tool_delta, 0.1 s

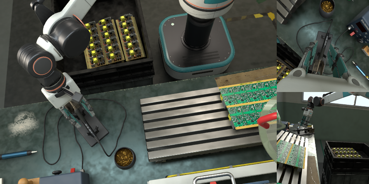R -241 747 243, 19 95 -26, -74 -3 -67, 43. Camera 852, -7 92 39, 100 7 0

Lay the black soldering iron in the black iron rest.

R506490455500500500526
